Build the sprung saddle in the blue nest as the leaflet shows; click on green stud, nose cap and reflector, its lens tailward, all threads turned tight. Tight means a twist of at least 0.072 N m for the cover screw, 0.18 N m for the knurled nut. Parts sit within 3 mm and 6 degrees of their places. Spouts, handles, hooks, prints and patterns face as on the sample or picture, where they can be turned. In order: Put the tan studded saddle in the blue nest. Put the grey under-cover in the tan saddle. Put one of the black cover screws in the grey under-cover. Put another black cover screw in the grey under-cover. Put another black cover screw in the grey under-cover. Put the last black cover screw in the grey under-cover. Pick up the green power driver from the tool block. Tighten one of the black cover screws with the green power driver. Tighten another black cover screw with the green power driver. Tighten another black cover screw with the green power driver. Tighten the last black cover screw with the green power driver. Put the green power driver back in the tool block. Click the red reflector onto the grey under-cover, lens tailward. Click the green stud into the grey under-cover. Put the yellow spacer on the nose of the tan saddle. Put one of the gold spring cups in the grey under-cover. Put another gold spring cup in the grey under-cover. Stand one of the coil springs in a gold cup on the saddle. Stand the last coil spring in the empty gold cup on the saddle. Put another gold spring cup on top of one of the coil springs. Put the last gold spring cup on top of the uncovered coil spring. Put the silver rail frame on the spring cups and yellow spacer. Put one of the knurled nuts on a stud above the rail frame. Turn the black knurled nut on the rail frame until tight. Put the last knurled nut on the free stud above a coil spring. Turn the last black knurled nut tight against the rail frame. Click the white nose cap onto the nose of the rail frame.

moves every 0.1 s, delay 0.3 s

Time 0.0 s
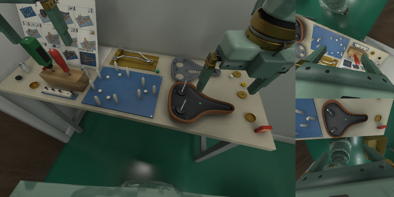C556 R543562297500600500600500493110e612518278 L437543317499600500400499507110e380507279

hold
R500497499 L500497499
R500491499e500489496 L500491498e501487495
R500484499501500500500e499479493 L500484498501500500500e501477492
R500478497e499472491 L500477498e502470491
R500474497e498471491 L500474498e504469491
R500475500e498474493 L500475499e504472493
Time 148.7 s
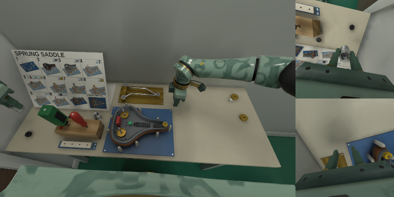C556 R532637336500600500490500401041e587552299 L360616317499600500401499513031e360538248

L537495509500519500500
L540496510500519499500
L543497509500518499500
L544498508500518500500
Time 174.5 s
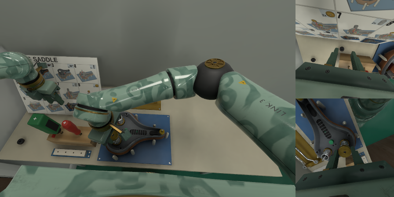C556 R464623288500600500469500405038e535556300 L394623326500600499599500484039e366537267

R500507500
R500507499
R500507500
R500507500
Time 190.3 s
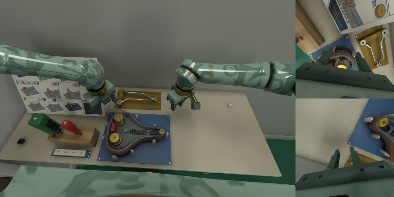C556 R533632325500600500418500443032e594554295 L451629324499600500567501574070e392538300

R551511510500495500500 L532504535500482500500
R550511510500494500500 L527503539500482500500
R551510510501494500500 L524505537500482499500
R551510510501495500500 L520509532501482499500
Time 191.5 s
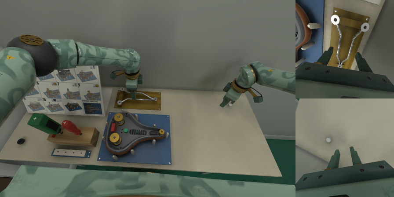C556 R600646338500600500434500425032e616554277 L479639352499600499507501600070e430549313

R511502502500499499500 L499500500500499500500
R508501502500499500500
R505500501 L500500499500500500500
hold
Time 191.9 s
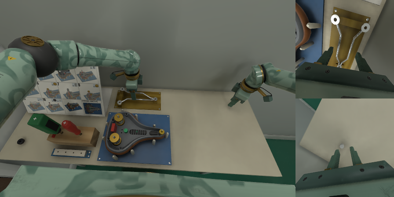C556 R610648340500600500437500422032e615556277 L479640352499600500506500600070e430550313

hold
hold
L500499500
hold
hold
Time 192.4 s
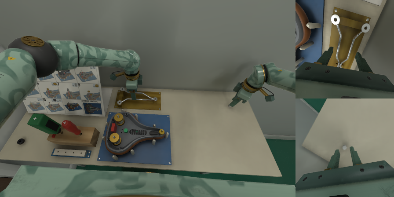C556 R612648341500600500438500422032e615557278 L479640352499600500506500600070e430550313

hold
L499505499
L498510499501501500500
L498512499
L498512500e504505499
L499510499
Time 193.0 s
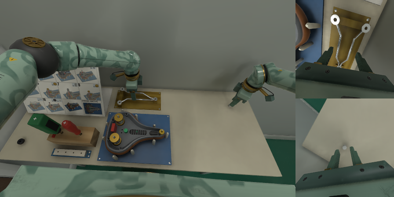C556 R612648341500600500438500422032e615557278 L479641352499600500506500600070e430551312

L500507499
L500505500
hold
L500501500
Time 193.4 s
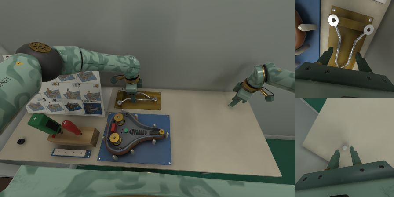C556 R612648341500600500438500422032e615557278 L478646352499600500507500600070e431553312

L500500499500500500473
hold
hold
hold
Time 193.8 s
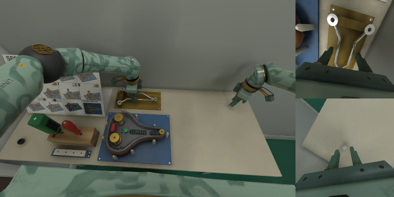C556 R612648341500600500438500422032e615557278 L478648352499600500507500600065e432555312

L500498500500500500492
L500490500
L500480499
L500466495
L500457487
L501461472
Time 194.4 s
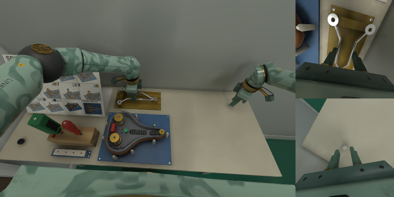C556 R612648341500600500438500422032e615557277 L478646352499600500507500600048e431554312

L503470457e484468500
L504478449499501501500e489471499
L504482446
L504483445
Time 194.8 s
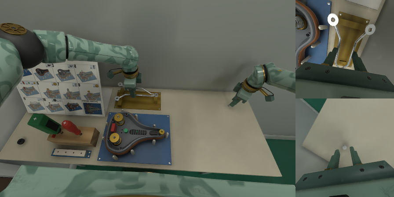C556 R612648341500600500438500422032e615557278 L479631346499600501507499600048e424542313

L503484445
L503484444
L503487448
L503496457
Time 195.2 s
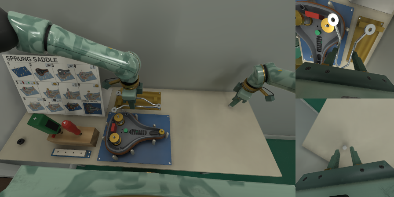C556 R612648341500600500438500422032e615557278 L481622325499600501507499600048e420531312

L503506470
L502510483
L500510493
L500507498
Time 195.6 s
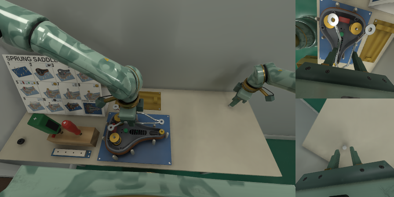C556 R612648341500600500438500422032e615557278 L482618304499600501507499600048e422525312

L500504499
L500501500
hold
hold
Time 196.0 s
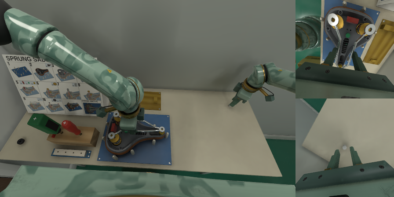C556 R612648341500600500438500422032e615557277 L483622299499600501507499600048e424528313

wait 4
L501503501500500501500
L502507502
L502508501
L500508500500500499500
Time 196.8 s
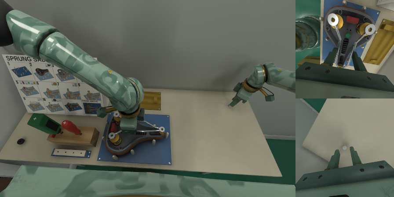C556 R612648341500600500438500422032e615557278 L483622300499600501507499600048e424528313

L500508500
L500508500
L500506499
L500504499
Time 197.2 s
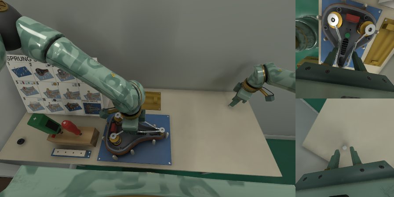C556 R612648341500600500438500422032e615557278 L483626300499600501507499600048e425531313

hold
hold
hold
L499500500500500500517
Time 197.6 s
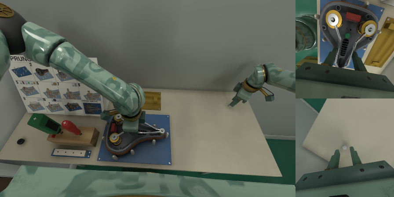C556 R612648341500600500438500422032e615557278 L483629300499600501507499600048e425534313

hold
hold
L500500499
L500496499
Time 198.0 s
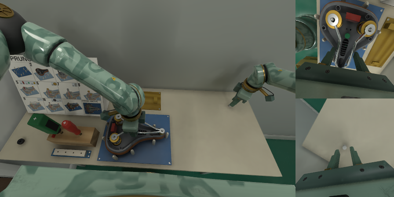C556 R612648341500600500438500422032e615557278 L483629300499600501507499600065e425534313

L500487499
L500474500500498500478
L500460500500495500500
L495453500500492501500
L487451500500492501500
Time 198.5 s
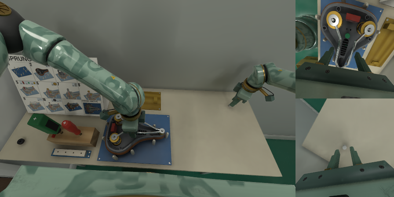C556 R612648341500600500438500422032e615557277 L483627300499600501507499600065e425532313

L475458501499491500500
L461468502499490500500
L452478503500489500500
L448485503500489501500
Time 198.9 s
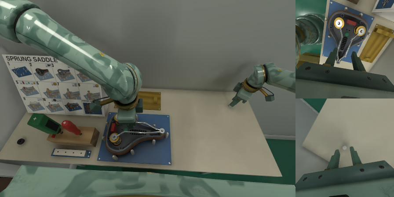C556 R612648341500600500438500422032e614557278 L481608300499600501497499600043e420516310

L446490503500490501500
L446493502500491501500e442516460
L445494502500492501500e443529455
L445495501500492501500e449531450
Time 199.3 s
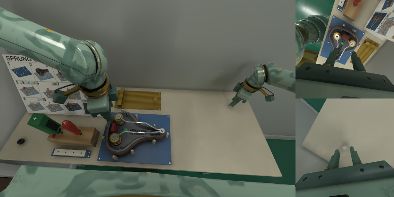C556 R612648341500600500438500422032e615557278 L462597302499600501482499598043e398509298

L446496500500491501500e456531446
L446495499500491501500e465530444
L445495498500492501500e473531444
L445495497500492501500
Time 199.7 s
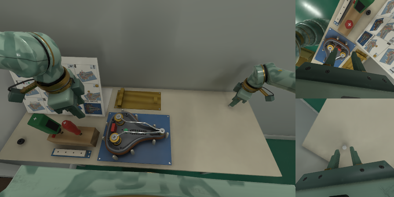C556 R612648341500600500438500422032e615557278 L439594302499600501469499595043e374519278

L445495496500491501500
L445496496500491501500
L444498495500491502500
L445500493500490502500
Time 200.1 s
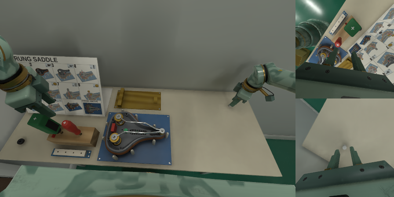C556 R612648341500600500438500422032e615557278 L416592301500600501458499591043e361533254

L444504492500489501500
L445508492499489501500e504519472
L446514491499488501500
L449519491500488501500
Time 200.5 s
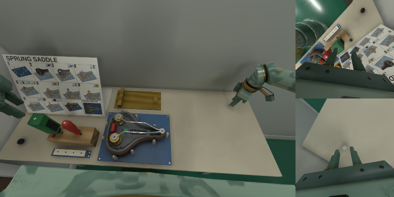C556 R612648341500600500438500422032e615557278 L393591299499600501446499584043e359543235

L452525491500488501500
L455532491500487501500e506517487
R500500500 L461538492500487501500e506519492
L467543493500488501500e505516495
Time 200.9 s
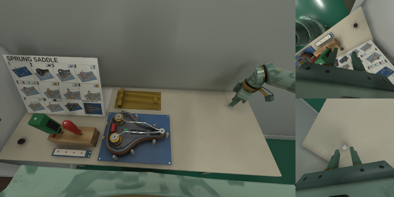C556 R612648341500600500438500422032e615557278 L370596296500600500432500573043e361551224

L474547494500488501500e505515498
L480551496500489501500e505517501
L486544497500491501500e504514503
L492530498500494501500e503510502
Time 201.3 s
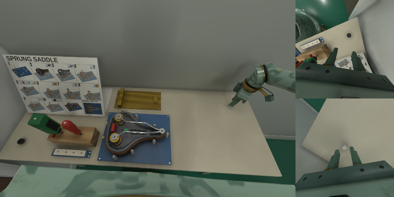C556 R612648341500600500438500422032e615557278 L354612292500600500420500560043e363557221

L497519498501497501500
L499515498501498501500
L499515499500497501500e497493504
L496514498500497500500e489471509
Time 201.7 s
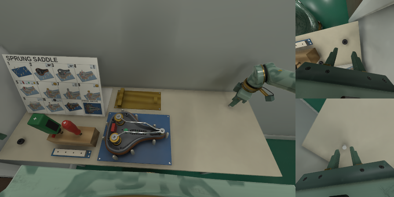C556 R612648341500600500438500422032e615557278 L348629291500600499413500549043e365562222

L497514499500497500500e483449521
L501519501500497500500e487455528
L504523502500497499500e493472532
L501519500500497499500e497484525
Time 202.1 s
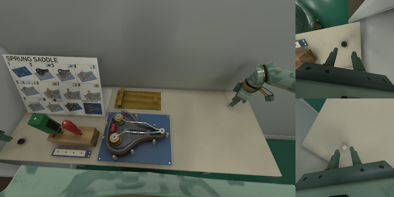C556 R612648341500600500438500422032e615557278 L347636290499600500411499545043e363558224

L500513499500498500500e500493516
L500507500e500496509
L500503501501499500500e499496507
L500502500
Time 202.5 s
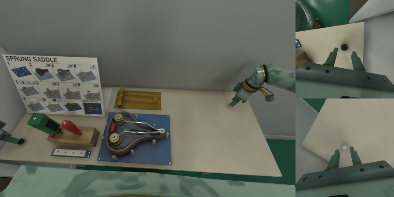C556 R612648341500600500438500422032e615557277 L347645290499600499409500541043e359543236

hold
hold
hold
hold
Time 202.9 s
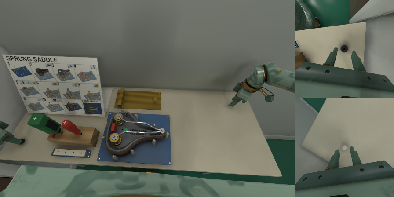C556 R612648341500600500438500422032e615557278 L347647291499600500408499540043e359542240

L501505499
L501510498
L501512499
L501512499
L500509500
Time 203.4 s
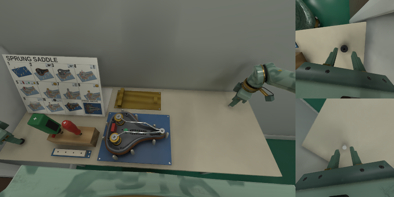C556 R612648341500600500438500422032e615557278 L347648291499600500408499540043e359542241

L500507499
L500504499
L500503499
L500501500
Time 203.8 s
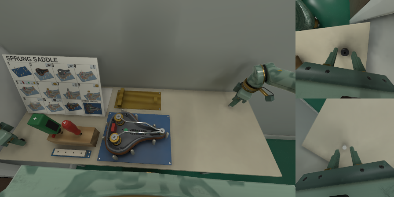C556 R612648341500600500438500422032e615557278 L347653290499600500408499540043e360541246

hold
hold
L500500500500500500476
hold
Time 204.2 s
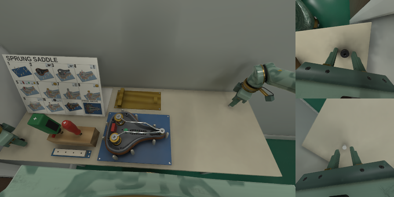C556 R612648341500600500438500422032e615557278 L347654290499600500408499540043e360542248

hold
L500499499
L500498499
L500491500500500500492
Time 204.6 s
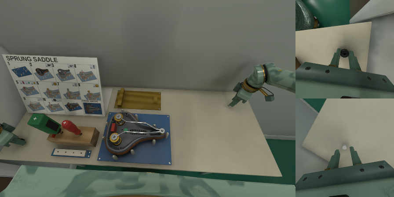C556 R612648341500600500438500422032e615557278 L347654290499600500408499540026e360542249

L501481500
Re500500499 L501466500e497495469
L500453499e497490465
L498445499
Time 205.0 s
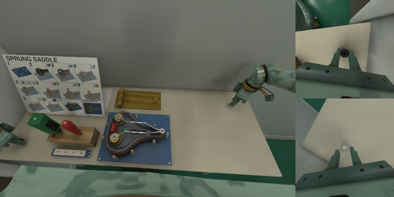C556 R612648341500600500438500422032e615557278 L347653290499600500408499540026e360541246

L500445500
L500446500
L501446500
L507447501
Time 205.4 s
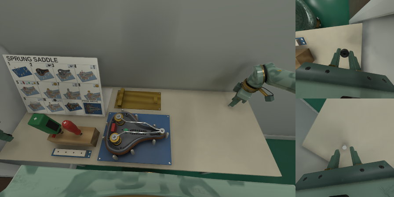C556 R612648341500600500438500422032e614557278 L347635290499600500408499540026e359539232

L517451502
L532464505e501498496
L546476508
L552483509
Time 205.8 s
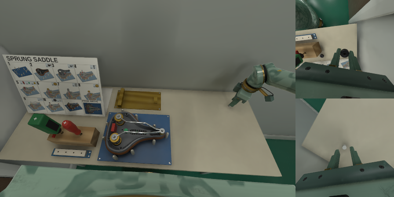C556 R612648341500600500438500422032e615557278 L348611291499600500408499540026e360536222

L554484508
L555484507
L555484506
L554484505499500499500
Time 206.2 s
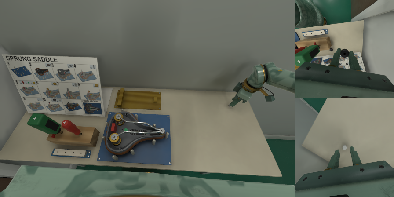C556 R612648341500600500438500422032e615557277 L365598294498600500408498539026e360534222

L554484503
L554484502
L554484500499501499500
L553484498
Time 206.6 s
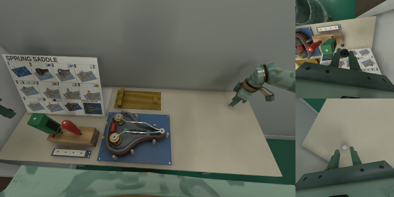C556 R612648341500600500438500422032e615557278 L388591297498600501408498539026e359532231

L552484497499500499500e507504549
L553483495e513500553
L553483494e517494555
L552484492
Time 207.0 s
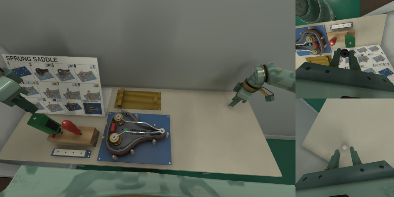C556 R612648341500600500438500422032e615557277 L411584298498600500408498540026e360535247

L552483491
L552483490499500499500
L553484489
L551491490
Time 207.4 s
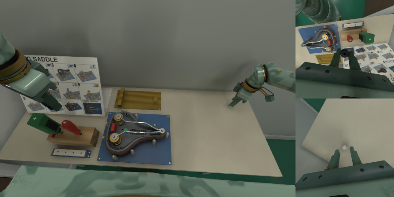C556 R612648341500600500438500422032e615557277 L434577295498600501408498540026e367533271

L546502490
L529524493499500499500e529516526
L511544497
L502554499
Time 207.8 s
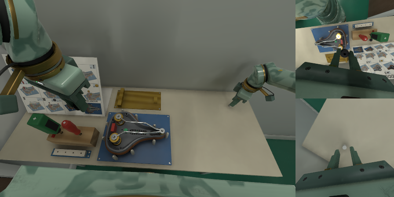C556 R612648341500600500438500422032e615557277 L456571292498600501408498540026e385524293

L500554500
L501553499e497548494
L501551499500500499500
L500543499
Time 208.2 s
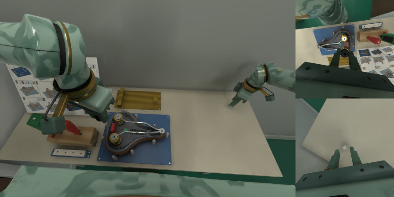C556 R612648341500600500438500422032e615557277 L463587290498600500408499540026e393535300

L499531499
L499520500
L500513500
L500507499
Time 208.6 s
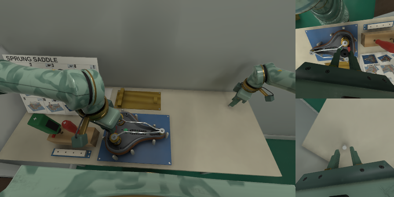C556 R612648341500600500438500422032e615557278 L464608290499600500408499540026e392554298

L500504499
hold
hold
hold
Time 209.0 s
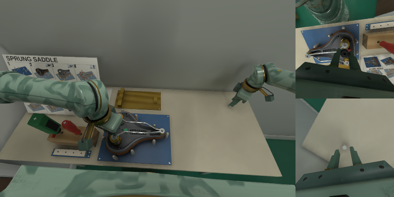C556 R612648341500600500438500422032e615557278 L463615290499600500408499540026e392558296

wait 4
L499504499
L499508498
L499511498
L499512498
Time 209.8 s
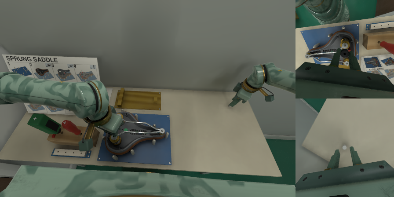C556 R612648341500600500438500422032e615557278 L463615290499600500408499540026e392559296

L500512498
L500512498
L500511499
L500509499
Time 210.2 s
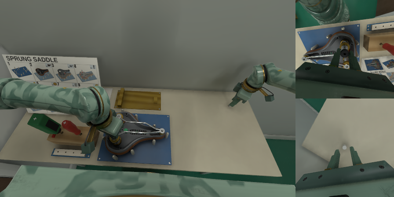C556 R612648341500600500438500422032e615557278 L463621290499600500408499540026e392562294

L500506499
L501503499
L501501499
L501501499
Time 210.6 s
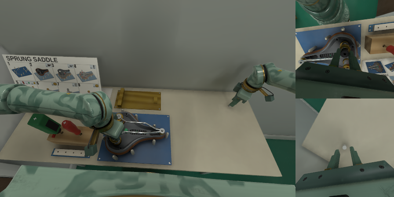C556 R612648341500600500438500422032e615557278 L463625289499600500408499540026e392565293

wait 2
L501501499500523499490
L501501499500546499500e499505497
L501501499500554499500
L501501499500555499500
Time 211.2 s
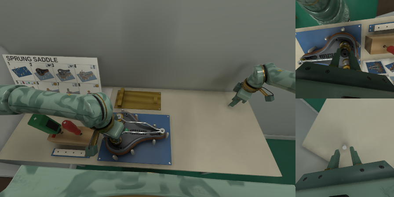C556 R612648341500600500438500422032e615557278 L463626289499600500410499544026e392565293

L501501499500555499500
L501501498500556499500
L501501498500556499500
L501501498499556499500e500505497
